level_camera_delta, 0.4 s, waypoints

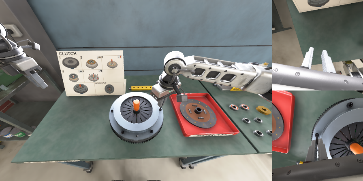R 120 351 264, 0 100 1, -86 0 -50, 5. L -418 263 299, 0 100 0, 94 -1 -35, 24. Base. Head 0 45. Camera 495, 0 71 71, 100 0 0

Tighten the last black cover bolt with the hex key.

R498501498500443500495 L500500500 B500500500
